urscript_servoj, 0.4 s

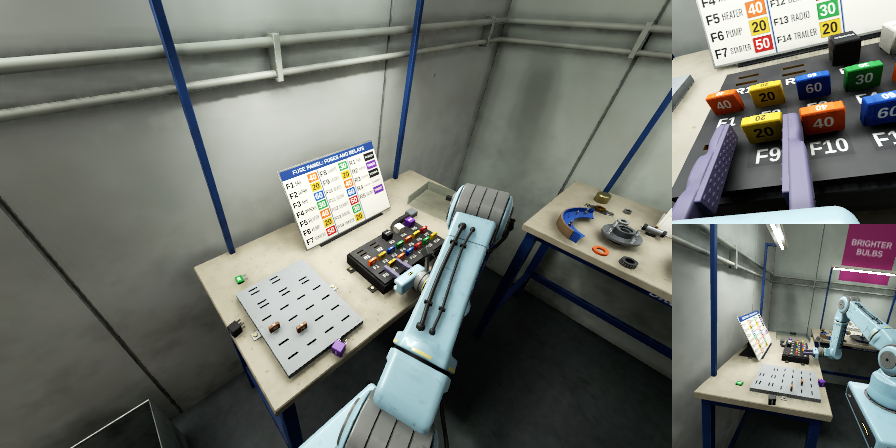R joints 70 61 -2 115 76 105 -29, 387 -414 55, 100 0 -7, 0 -100 0, 38. Torso joints 575. Base. Head -38 38. Camera 8 131 712, 61 -49 -62, -62 -78 0
servoj([1.2220, 1.0636, -0.0419, 2.0066, 1.3179, 1.8337, -0.5030])
rq_move(121)
set_torso([0.575])
set_base([0.000, 0.000, 0.0000])
set_head([-0.6697, 0.6701])

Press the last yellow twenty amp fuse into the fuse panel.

servoj([1.2097, 0.9814, -0.1069, 2.0482, 1.2905, 1.7565, -0.5483])
set_base([0.000, 0.000, 0.0003])
